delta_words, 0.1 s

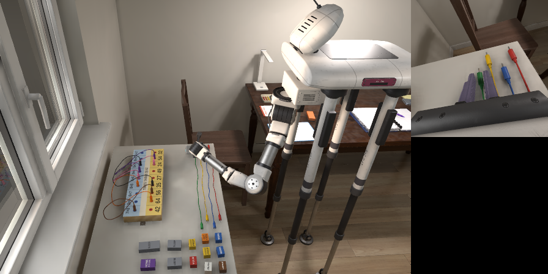R -36 1120 1503, -6 61 79, 100 1 7, 18. Base. Camera 1907, 1 56 83, 100 -2 0

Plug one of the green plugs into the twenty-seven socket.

R down 10 away 1 tipaway 0
